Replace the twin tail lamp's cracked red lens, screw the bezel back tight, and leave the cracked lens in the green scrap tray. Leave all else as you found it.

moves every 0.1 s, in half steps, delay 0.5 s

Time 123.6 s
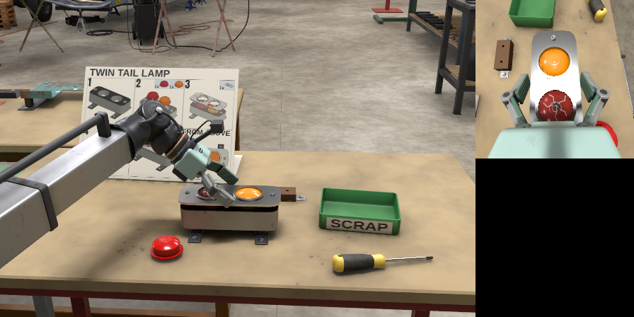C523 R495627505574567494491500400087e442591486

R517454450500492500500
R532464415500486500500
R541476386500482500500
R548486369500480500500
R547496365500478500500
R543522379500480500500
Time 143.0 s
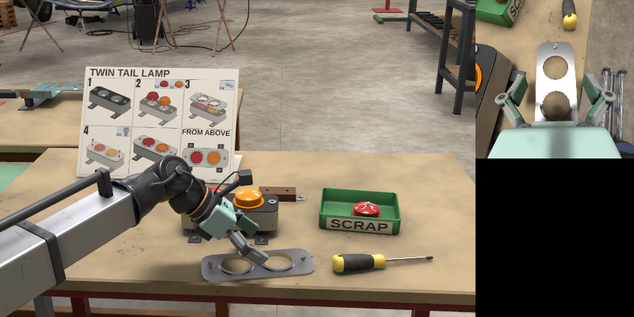C523 R509639469573568509512500401096e452602444

hold
R498516500
R498532500
R498540500
R498536500
hold
R500510500
hold
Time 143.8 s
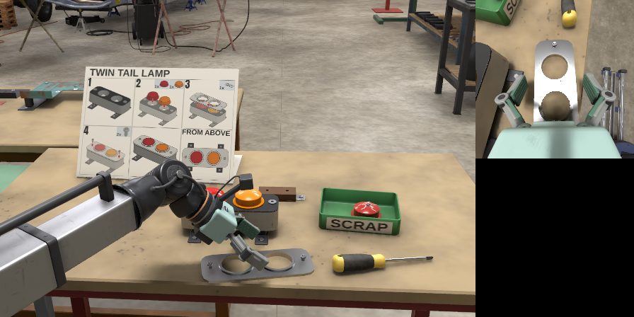C523 R508641469573568509511500401096e452604444

R500502500500500500460
R500500500500500500460
R500500500500500500460
R500500500500500500460
R500500500500500500490
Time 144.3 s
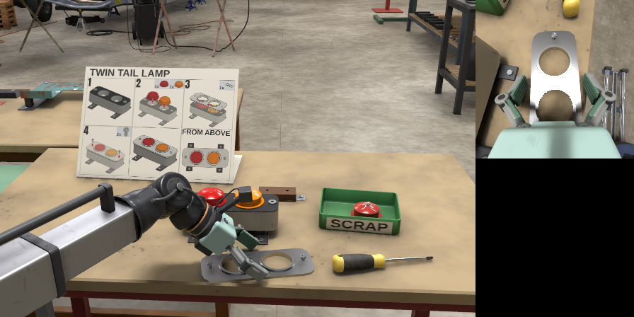C523 R508646469573568509511500401096e452608444

R500500500500500500490
R500500500500500500490
hold
hold
hold
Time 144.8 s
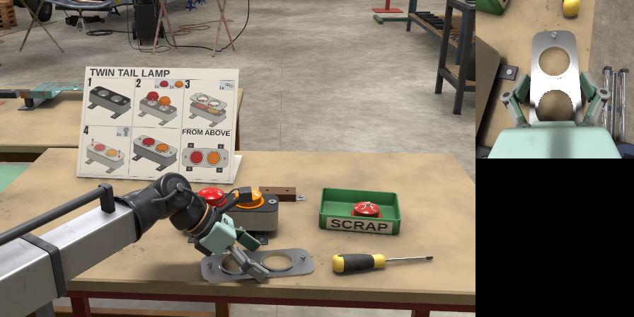C523 R508646469573568509511500401087e451608444

hold
R500482500
R500460500
R500424500
R498396502
R494376517500502500500
R486372540500506498500
R471398575500512498500
R460432608500518500500
R452466629500522500500
R449484637500522500500
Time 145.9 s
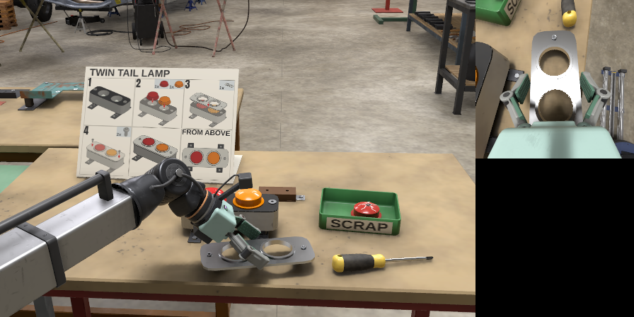C523 R508635469573568509511500401087e451596445

R452496625500520500500
R460504608500516498500
R473514573500512500500
R484522542
R492520517
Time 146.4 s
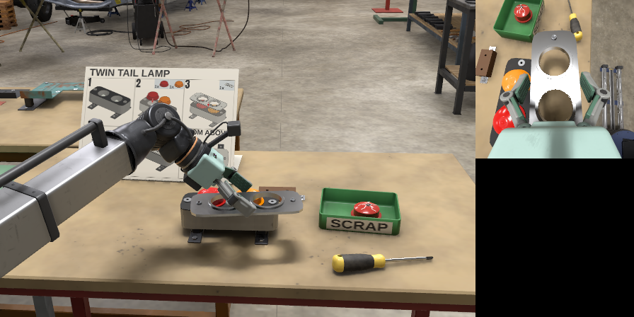C523 R502618487573568501501500400087e446583469

hold
hold
hold
hold
R500506498
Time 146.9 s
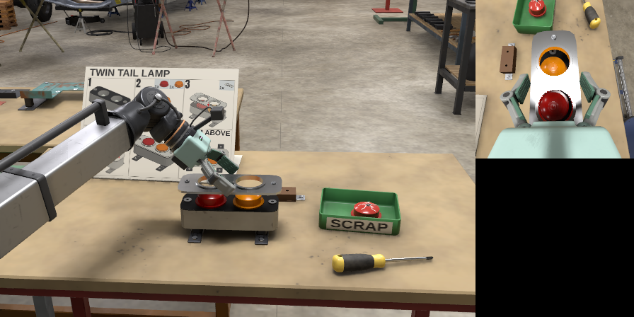C523 R495621504573568493491500400087e442586486

R500516498
R500522498
R500524500
R500524500
R500522500
R500522500
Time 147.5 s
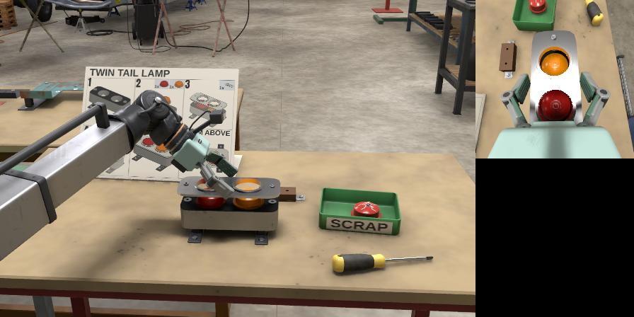C523 R495623505573568494491500400087e442587486

R500518500
R500512500
R500508500500500500510
hold
hold
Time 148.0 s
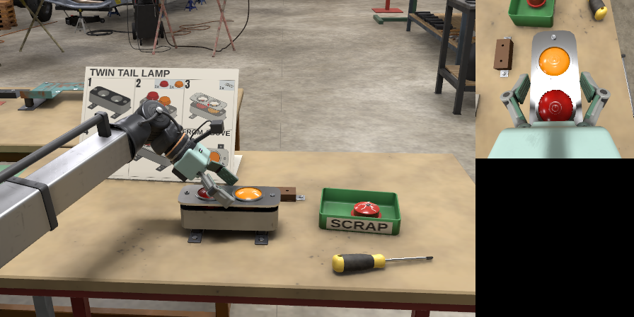C523 R495628505573568494491500400087e442591486

hold
hold
hold
R500478500
R502452498500500500464
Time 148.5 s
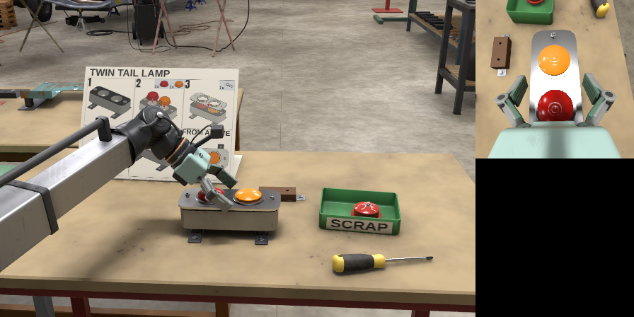C523 R495630505573568494491500400096e442593486

R509418493500498498500
R522402482
R555422463500494498500
R585458442500490498500
R609500425502486496500
R617526421502486496500
R619538418502486496500
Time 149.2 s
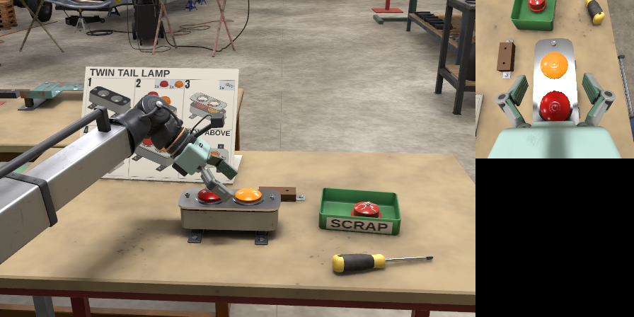C523 R496619504574567494492500400080e443584485

R619542418500486496500
R619542418500486496500
R619540418499486494500
R617542419501486494500
R615540421501486494500
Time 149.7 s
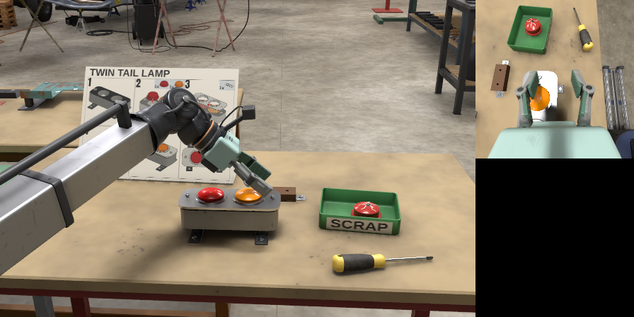C523 R516617490575566500500501400060e460583470

R604538428502488496500
R589536439500490496500
R560536458
R536532475500496498500
R515524489
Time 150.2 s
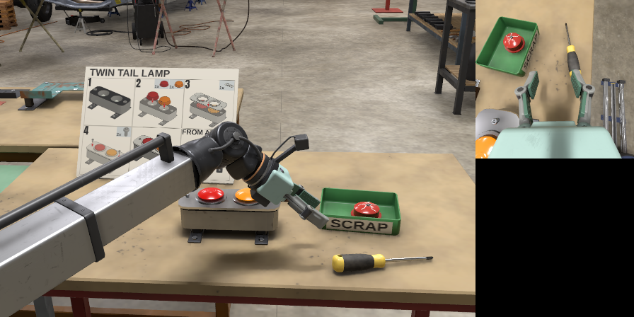C523 R540626474577564508510501401060e480592451

hold
hold
hold
hold
hold
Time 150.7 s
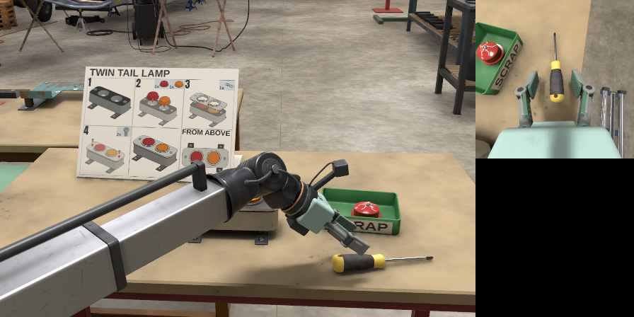C523 R553633465577562512515500401060e490599442

hold
R498518500
R498536500
R498552500
R498554500
R498546500
R500534500
R500518500
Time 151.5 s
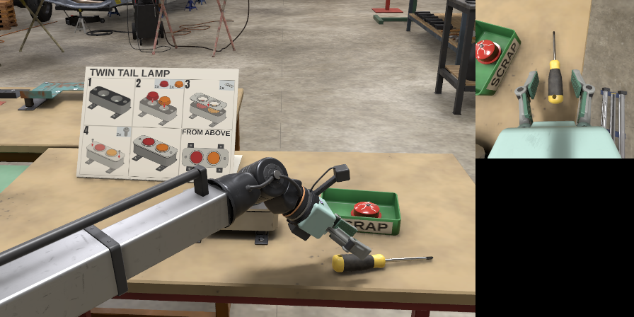C523 R553636465577562512515500401060e490601441

hold
R500504500
R500502500498500500460
R500502500498500500460
R500500500500500500460
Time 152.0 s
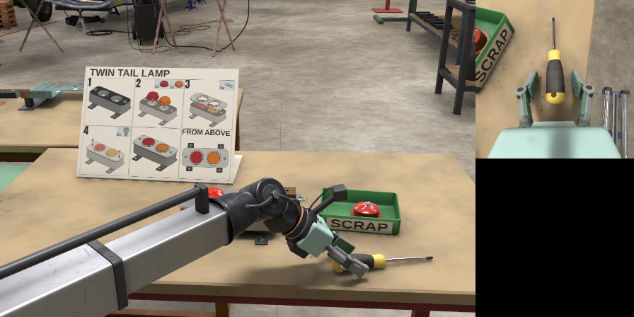C523 R553644465578562512515500401060e490609441

hold
R500500500500500500460
R500500500500500500490
R500500500500500500490
R500500500500500500490
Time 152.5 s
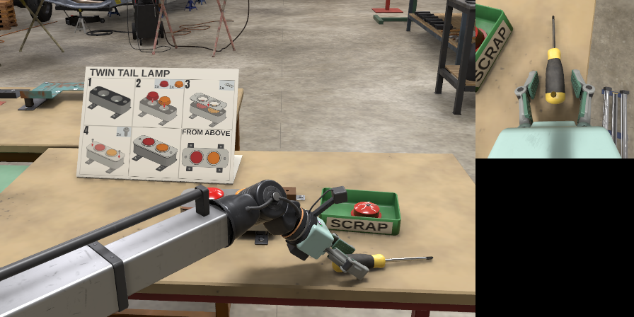C523 R553645465577562512515500401047e490609442

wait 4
R498476502502500502500
R493450507509502507500
R476418526529512525500
R456400546553522545500
R440388566568532564500
R429382575576540577500
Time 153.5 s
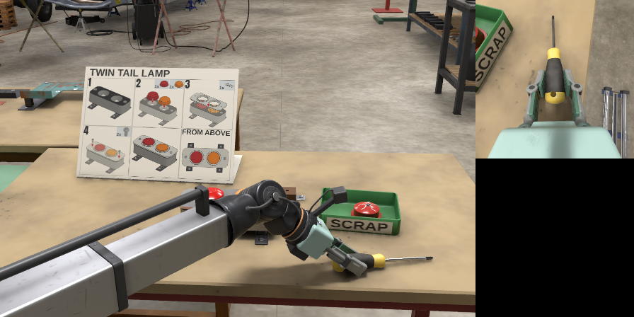C523 R552644465577562512515500401032e490609441

R425378577572546586500
R423378580565550592500
R423376580555552595500
R423376580548554600500
R423376580538554603500
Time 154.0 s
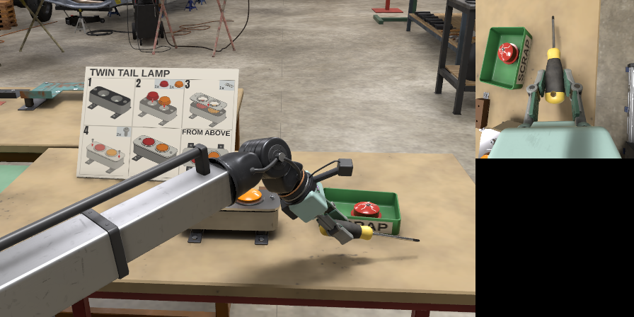C523 R544625474559577525494534406032e492585443

R423376578530554604500
R428388571519548599500
R437406560510542587500
R456446542504530564500
R474484527502518540500
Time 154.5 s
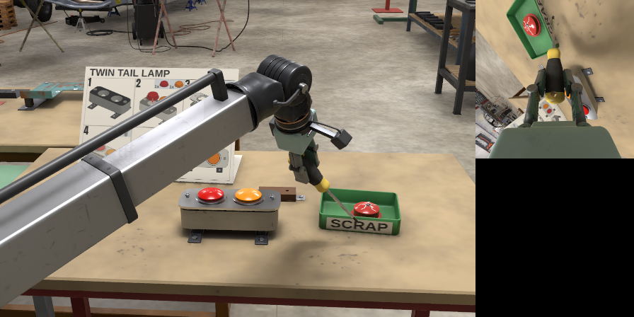C523 R529601490515588545435543437032e502557449

R487506513502508520500
hold
hold
hold
hold
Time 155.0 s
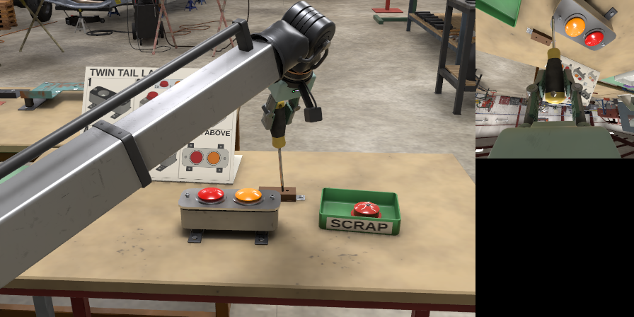C523 R517584501481583553408503462032e510545455

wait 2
R502506498500500502507
R502512496502500504500
R501518494
R502518496500500500500
R500512498492500497500
R500506500481500492500
R500504500469500487500
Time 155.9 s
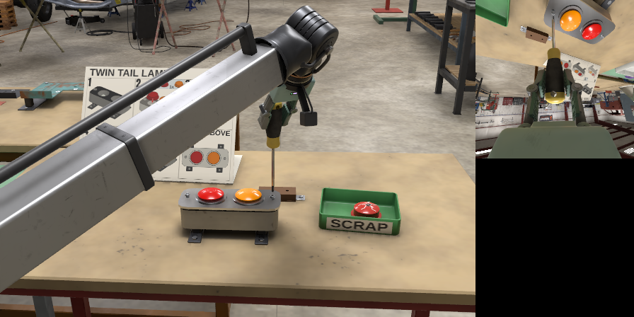C523 R517586502478582554407500463032e511547455

R500504502458500482500
R500504504452500480500
R502502504450500479500
R502502504450500477500
R502500502452500476500
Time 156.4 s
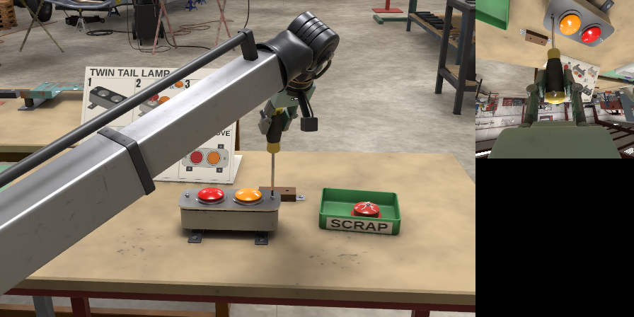C523 R517588501479584550407499463032e511547458

R500500502456500480500
R500498502464502483500
R498498502475502488500
R498500500487500493490
hold
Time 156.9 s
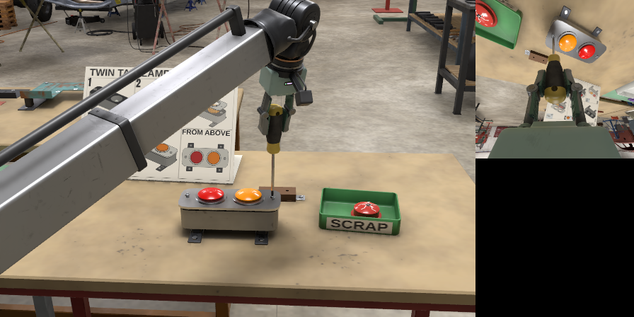C523 R517588501491598520407499462032e505540475

R500500500498500500500
hold
hold
hold
R500494500
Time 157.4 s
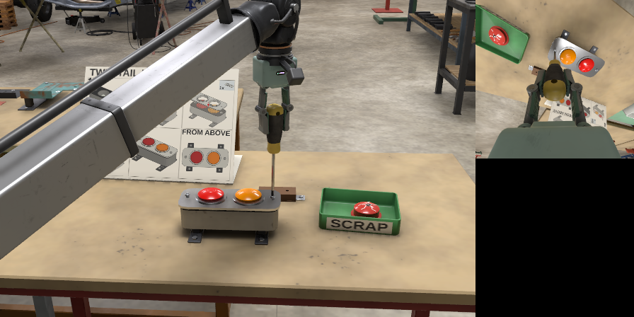C523 R517588502500600500407500463031e501539484

R502490500500492500500
R502490500500460500500
R504494502500420500500
R504498504500390500500
R502498504500376500500
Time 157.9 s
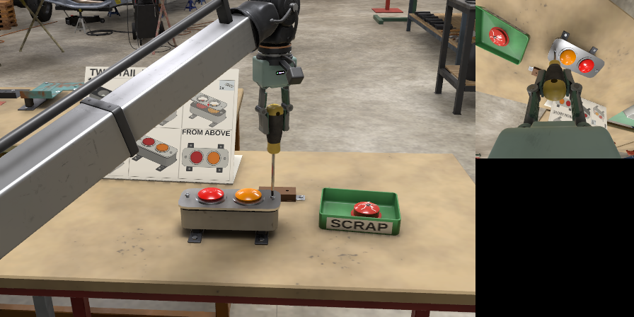C523 R517588502500600500407500463031e501539484

R502498504500372500500
R500500504500372500500
R501500506500372500500
R499500506500372500500
R499500506500372500500
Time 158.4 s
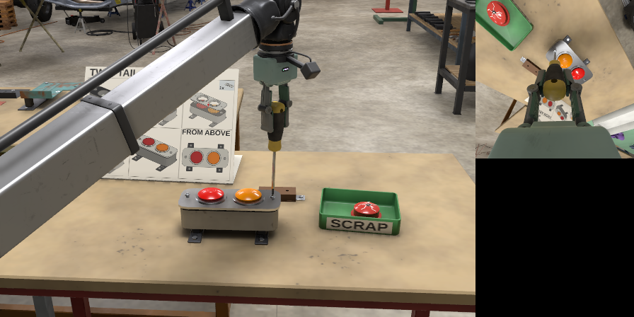C523 R518587502500600500437500422031e502538484

R498500504500378500500
R498508502500410500500
R500514500500458500500
R500514498500526500500
R502508496500586500500
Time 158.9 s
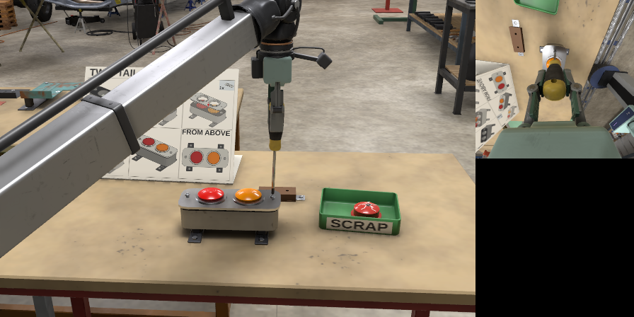C523 R517587503500600500522500402031e502538485

R502508496500626500500
R502506496500642500500
R502506496500648500500
R500506496500648500500
R500506496500650500500
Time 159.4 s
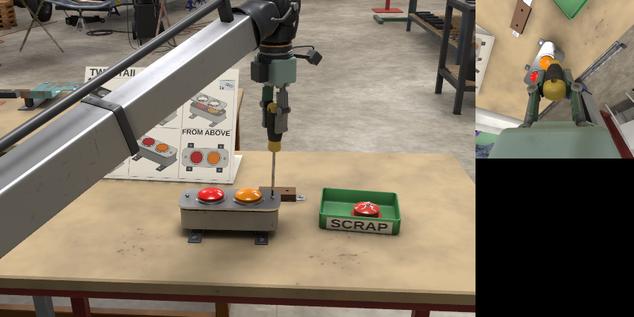C523 R517588503500600500541500409031e502539485

R498506496500650500500
R496506496500650500500
R496506498500650500500
R496506498500650500500
R496506500500650500500
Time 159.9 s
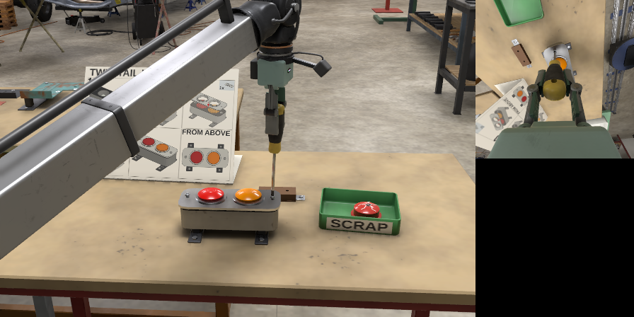C523 R517588502500600500446500416031e502539484

R496506500500650500500
R496506502500650500500
R496506504500650500500
R496506504500650500500
R496506504500650500500
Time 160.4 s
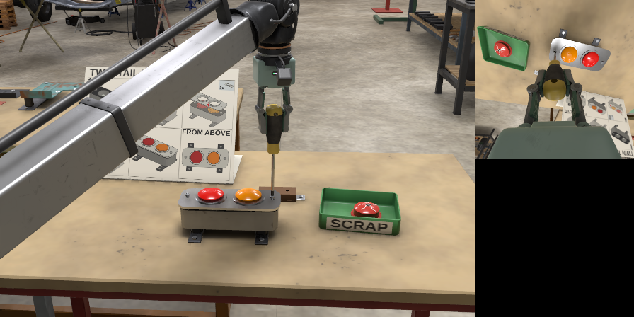C523 R516588502500600500400500504031e501539484

R498506504500650500500
R501506506500650500500
R501506506500650500500
R503506506500650500500
R503506506500650500500
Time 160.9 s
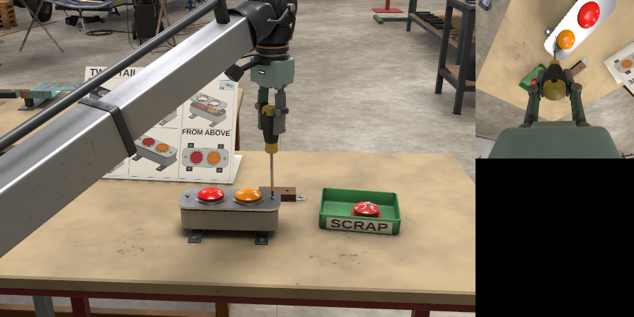C523 R515588502500600500452500588031e500539485

R504506504500650500500
R504506504500650500500
R506506501500650500500
R506506501500650500500
R506506501500650500500
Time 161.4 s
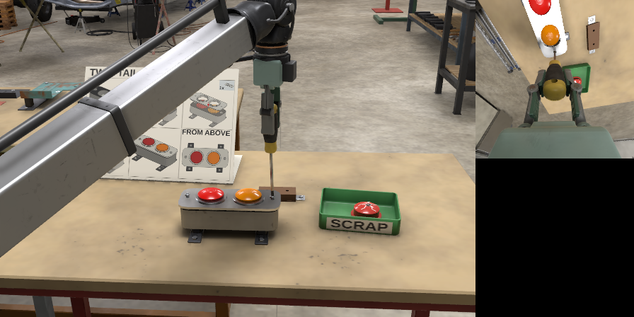C523 R515588503500600500551500586031e500539486

R506506499500642500500
R504506500500604500500
hold
R502506500500524500500
hold
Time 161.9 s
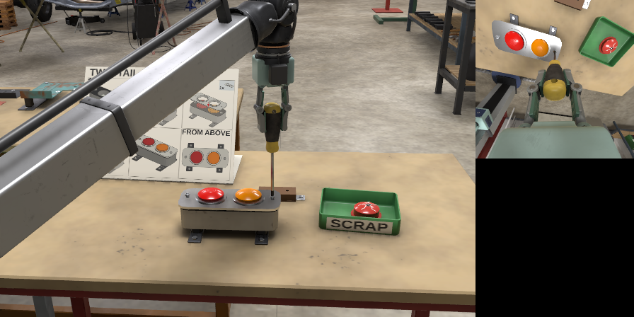C523 R516588504500600500600500500031e501539486

hold
hold
R500498500
R500490500500494500500
R498488500500452500500
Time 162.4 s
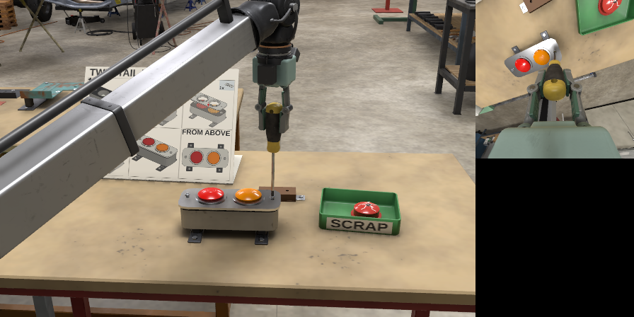C523 R517588504500600500590500456031e501539486

R496490500500404500500
R494496501500368500500
R494500501500352500500
R496498496500346500500
R496498496500344500500
R497498494500344500500
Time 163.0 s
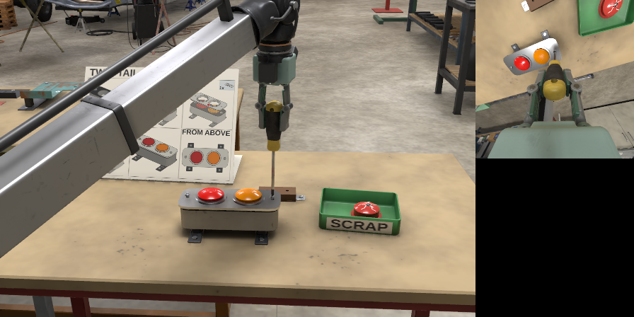C523 R517587504500600500597500475031e501538486

R497500494500344500500
R497500494500344500500
R499500494500344500500
R500500496500344500500
R502500496500344500500
